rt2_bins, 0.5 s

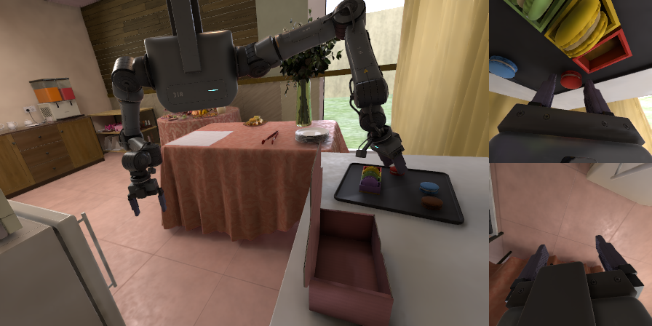R 197 -253 728, 0 0 -100, 0 -100 0, 94. L 355 641 838, 0 50 -87, -100 1 0, 54. Base. Camera 994 71 1184, -93 8 -37, 13 99 -11

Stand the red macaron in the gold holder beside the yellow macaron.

0 128 128 128 128 128 128 0 128 128 118 128 128 128 108 128 128 128
